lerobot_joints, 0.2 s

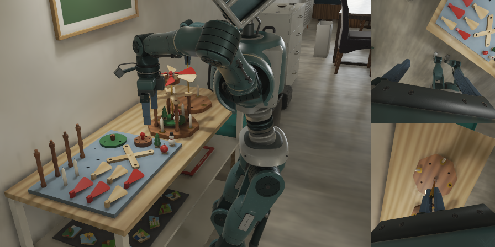R joints 106 92 -106 60 -99 82 47, 313 -755 1030, 4 -19 -98, -98 -21 0, 7. L joints -17 127 33 127 -55 78 -131, 329 256 1158, 0 0 -100, 0 -100 0, 110. Torso joints 462. Base. Camera 110 1293 1613, 10 -90 -42, -100 -10 -3
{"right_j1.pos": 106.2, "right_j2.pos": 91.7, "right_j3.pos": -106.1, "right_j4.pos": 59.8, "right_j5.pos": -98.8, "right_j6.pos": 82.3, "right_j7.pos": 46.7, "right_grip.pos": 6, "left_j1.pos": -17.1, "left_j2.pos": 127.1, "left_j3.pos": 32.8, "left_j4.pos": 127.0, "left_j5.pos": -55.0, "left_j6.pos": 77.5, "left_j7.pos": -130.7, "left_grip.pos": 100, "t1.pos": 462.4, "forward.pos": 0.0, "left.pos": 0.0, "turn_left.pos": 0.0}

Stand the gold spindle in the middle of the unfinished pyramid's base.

{"right_j1.pos": 106.2, "right_j2.pos": 91.7, "right_j3.pos": -106.2, "right_j4.pos": 59.7, "right_j5.pos": -98.7, "right_j6.pos": 82.3, "right_j7.pos": 46.7, "right_grip.pos": 0, "left_j1.pos": -17.1, "left_j2.pos": 127.1, "left_j3.pos": 32.7, "left_j4.pos": 127.0, "left_j5.pos": -55.0, "left_j6.pos": 77.5, "left_j7.pos": -130.7, "left_grip.pos": 100, "t1.pos": 462.4, "forward.pos": 0.0, "left.pos": 0.1, "turn_left.pos": 0.0}
